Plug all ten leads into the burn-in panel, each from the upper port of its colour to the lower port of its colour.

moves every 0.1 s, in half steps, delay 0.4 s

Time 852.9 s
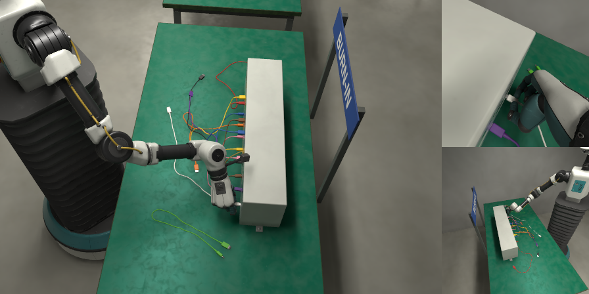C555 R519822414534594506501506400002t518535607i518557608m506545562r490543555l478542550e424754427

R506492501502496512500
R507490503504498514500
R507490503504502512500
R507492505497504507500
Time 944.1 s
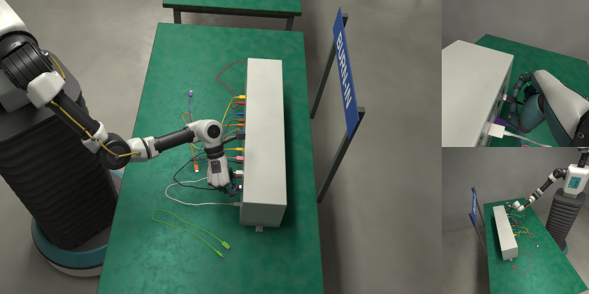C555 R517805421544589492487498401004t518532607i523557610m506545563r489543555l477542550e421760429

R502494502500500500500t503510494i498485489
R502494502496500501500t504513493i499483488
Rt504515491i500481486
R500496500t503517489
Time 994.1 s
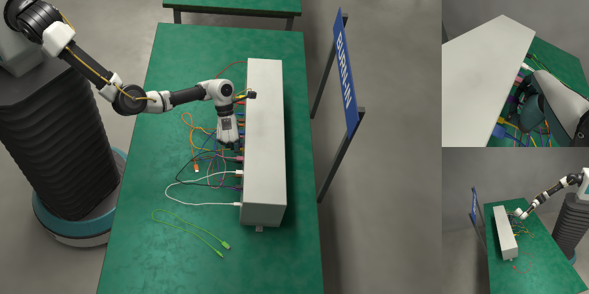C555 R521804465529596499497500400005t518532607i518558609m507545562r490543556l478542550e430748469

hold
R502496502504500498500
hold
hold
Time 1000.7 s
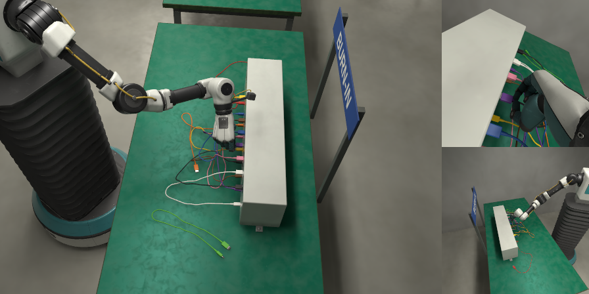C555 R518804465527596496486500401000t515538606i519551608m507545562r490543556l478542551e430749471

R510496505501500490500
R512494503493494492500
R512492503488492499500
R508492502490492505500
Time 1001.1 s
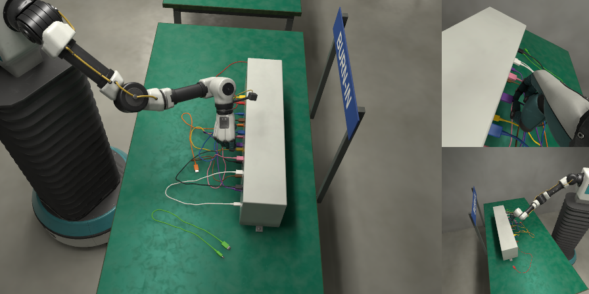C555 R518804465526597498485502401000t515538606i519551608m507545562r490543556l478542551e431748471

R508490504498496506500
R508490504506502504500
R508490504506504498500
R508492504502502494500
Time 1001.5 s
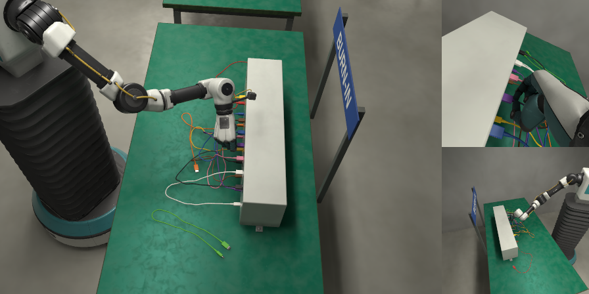C555 R519804465528596495487498401000t515538606i519551608m507545562r490543556l478542551e430749472

hold
hold
R510490505500500500500
R512490505
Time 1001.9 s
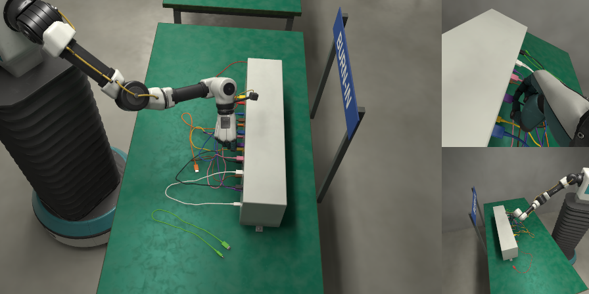C555 R519804465526597496486500401000t515538606i519551608m507545562r490543556l478542551e432748473

R512492505500498498500
R514492503500494494500
R514492503500496496500
hold
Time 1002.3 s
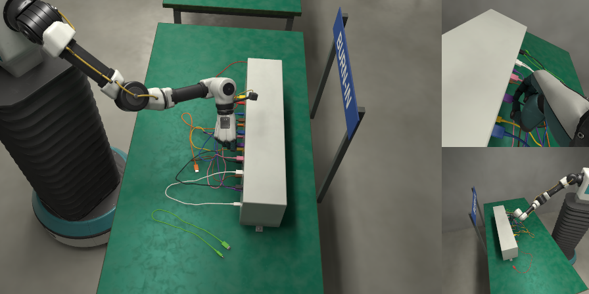C555 R519804465526596496486500401000t515538606i519551608m507545562r490543556l478542551e431749473

R514490505
R514490505500500498500
hold
hold
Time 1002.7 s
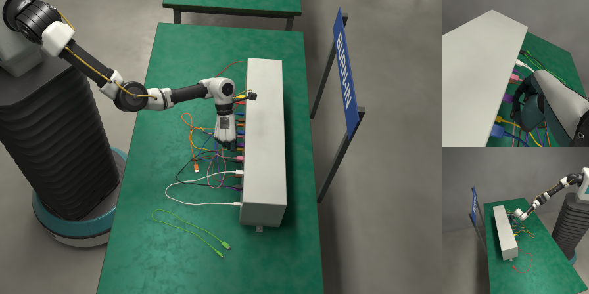C555 R519804465527596497487500401000t514538606i519551608m507545562r490543556l478542551e431749473

R510492505
R506492504
R502494504
R498494504
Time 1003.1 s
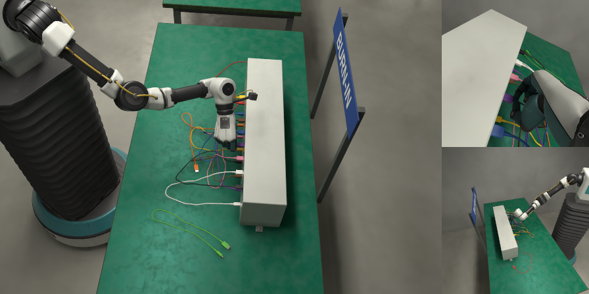C555 R519804465527596496486500401000t514538606i519551608m507545562r490543556l478542551e431749473

R496494504
R494494504
R494494504
hold
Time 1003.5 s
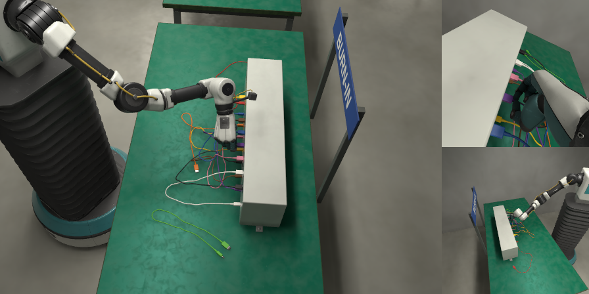C555 R519804465528596496487500401000t515538606i519551608m507545562r490543556l478542551e431749472

R494494504
hold
hold
Rt505518488i504483486m500500501r500500501l500500501
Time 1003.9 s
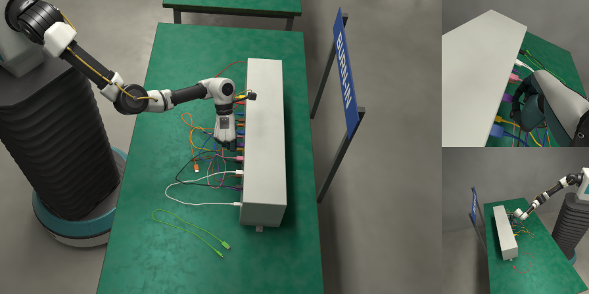C555 R519804465528596496487500401000t515538606i519551608m507545562r490543556l478542551e430749470

Rt503507495i501495494m500500504r500499502l501498503
Rt502495500i499510499m499499509r500498505l501498506
Rt501489500i498516499m499499507r500498508l501498507
Rt501487501i498516500r500499507
Rt500491501i499509501m500500502l500499503
Rt500497500m500500502r500500502
R498498500i500499501m500500504
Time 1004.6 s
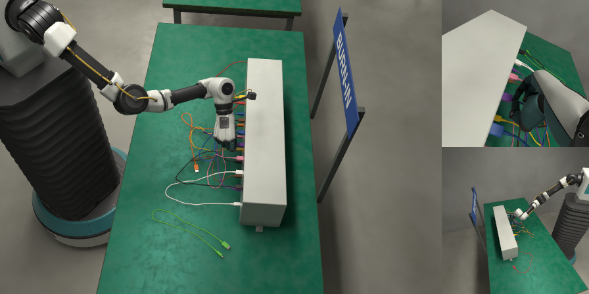C555 R519804465528596497487500401000t517537605i519555607m506544568r490541560l479540555e430749470

R494492500t500501500i500499500m500500503
R488482501498498496500
R482476501499494490500
R478482499497490484500
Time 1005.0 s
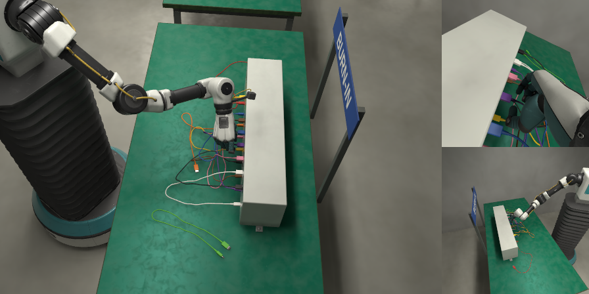C555 R518804465528596497487500401015t517526607i517568608m506544572r490540566l478539559e430749470

R478488499499490484500
R482492501499492486500
R490494501501494490500
R496496502
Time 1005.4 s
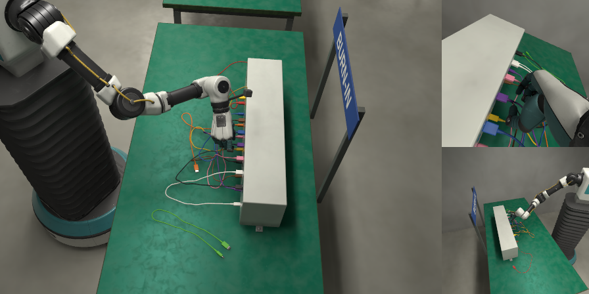C555 R517802465531595496489500401014t517527607i517567608m506544574r490540566l478539559e428748465

hold
hold
hold
R480494497499506508500
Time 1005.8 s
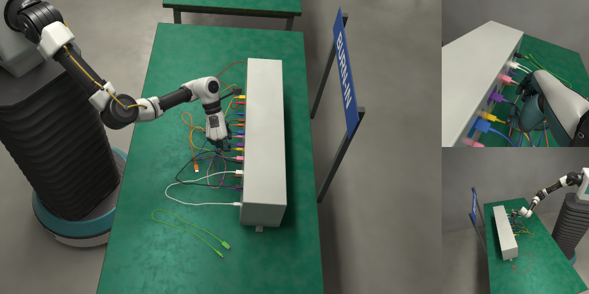C555 R514801465540591498495500400014t517527607i517567608m506544574r490540566l478539559e425746455

R464490492499512514500
R461488490501514516500
R467490490501512514500
R478492495501508510500
hold
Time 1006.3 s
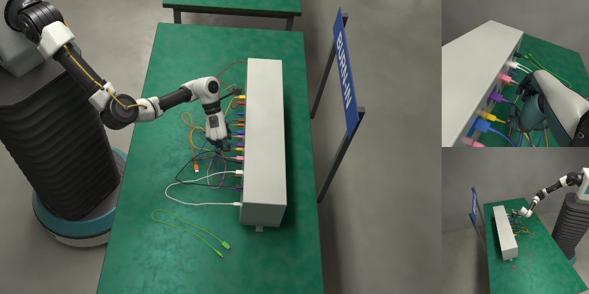C555 R514801465540592498495500400014t517527607i517567608m506544574r490540566l478539559e425745454

hold
hold
hold
hold
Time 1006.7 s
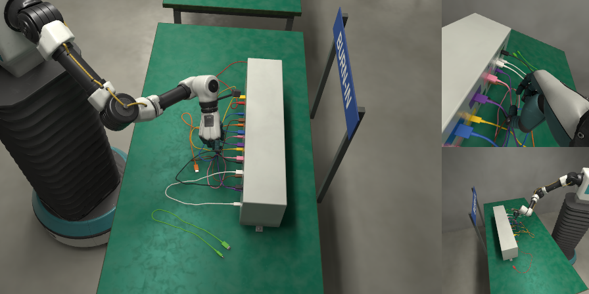C555 R506799463530595496486500401014t517527607i517567608m506544574r490540566l478539559e426741450

B499497498
B496493496
B493488492
B490483489
B487478486
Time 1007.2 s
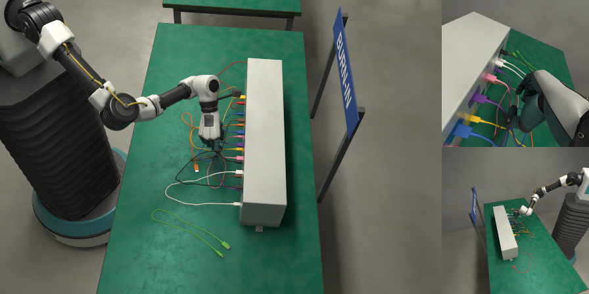C555 R506799463529595496485500401014t517527607i517567608m506544574r490540566l478539559e426741450

B485474484
B483471482
B482469481
B481467480
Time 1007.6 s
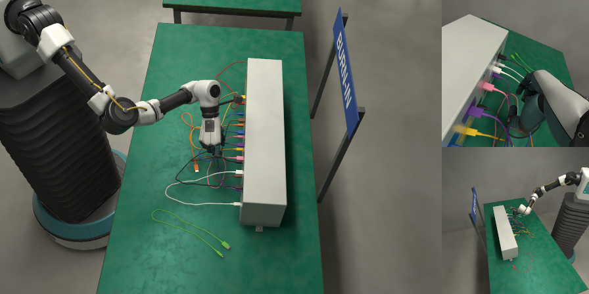C555 R507799455529595495483500401014t517527607i517567608m506544574r490540566l478539559e427741444

B481467479
B480466478
B480467479
B482469480
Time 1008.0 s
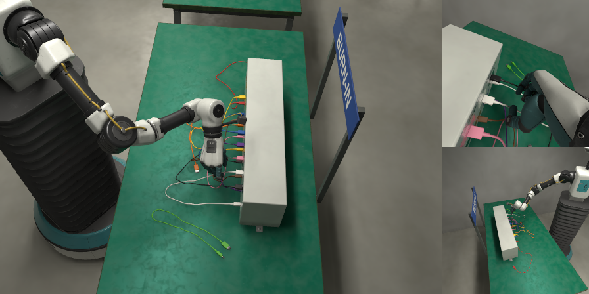C555 R508799435529596494479500402014t517527607i517567608m506544574r490540566l478539559e428741426

B483472482
B485474483
B487477486
B490482488
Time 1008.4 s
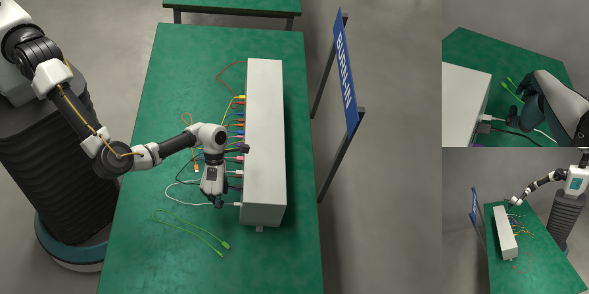C555 R509799409528596492473500404014t517527607i517567608m506544574r490540566l478539559e428741404

B492487492
R499496504 B495491495
hold
hold
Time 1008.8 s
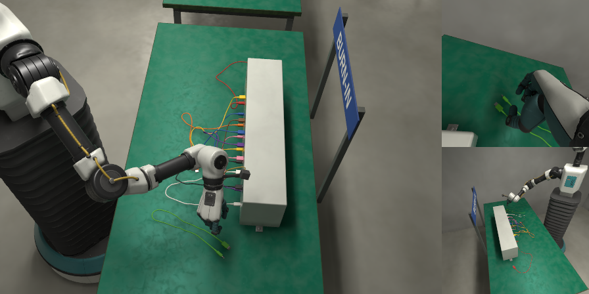C555 R507799387528595490467500405014t517527607i517567608m506544574r490540566l478539559e427740387

hold
hold
hold
hold
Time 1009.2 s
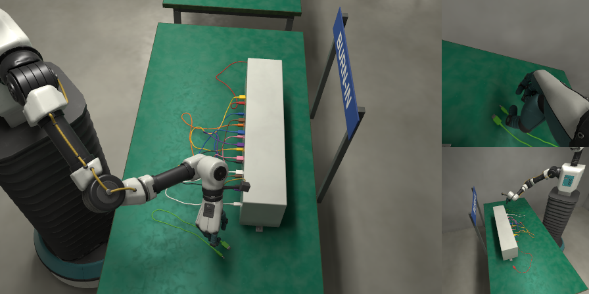C555 R507799377528595490465500406014t517527607i517567608m506544574r490540566l478539559e426740381

R492514499
R484534500
R476558499
R473570498
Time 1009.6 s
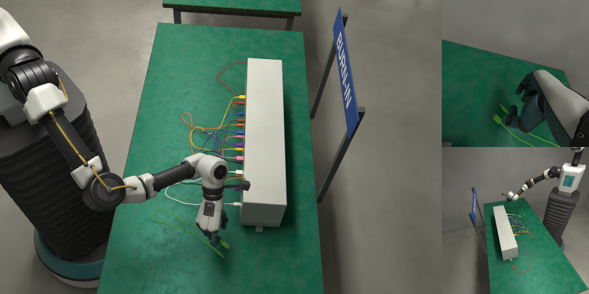C555 R507799378528595490465500406014t517527607i517567608m506544574r490540566l478539559e426741382

R471576496
R471572498
R478556499
R484538500
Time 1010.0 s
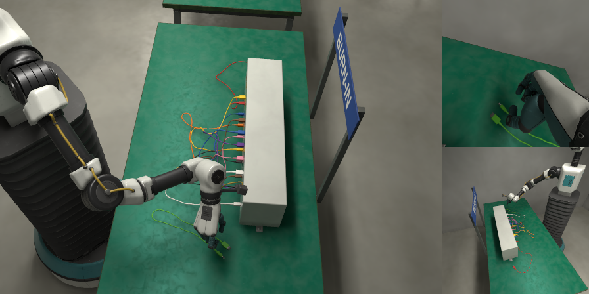C555 R505806377528595490465500406014t517527607i517567608m506544574r490540566l478539559e424745383

R492518499
hold
hold
hold
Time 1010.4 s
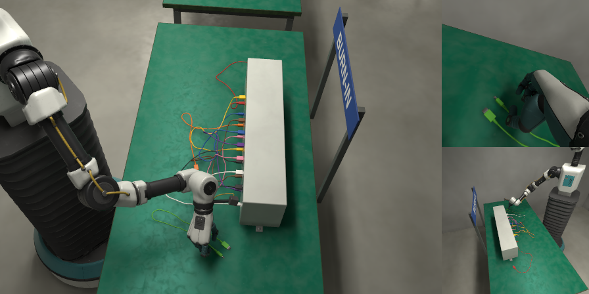C555 R499821376528596490465500406014t517527607i517567608m506544574r490540566l478539559e418753389

R509496521500506500500t500498500i500502500
R518496540500512500500
R522496551500516500500
R518496544500514500500
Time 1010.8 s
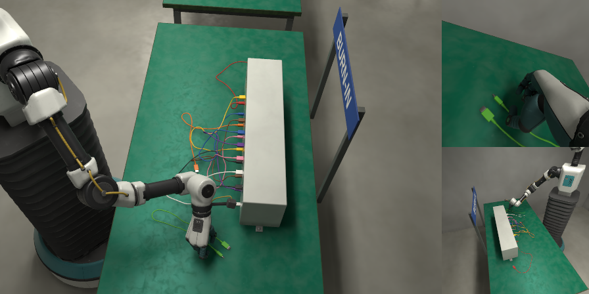C555 R498824376528595490465500406014t517527607i517567608m506544574r490540566l478539559e418755390

R510496527
hold
R498496500
R498496500
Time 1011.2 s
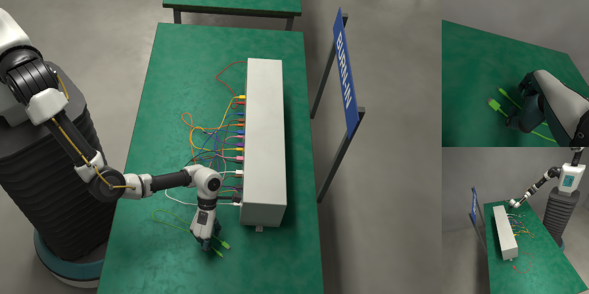C555 R502824383527596488458500409016t517525607i517569608m506544574r490540566l478539559e421758398

hold
R508504497
R527518488
R536530483
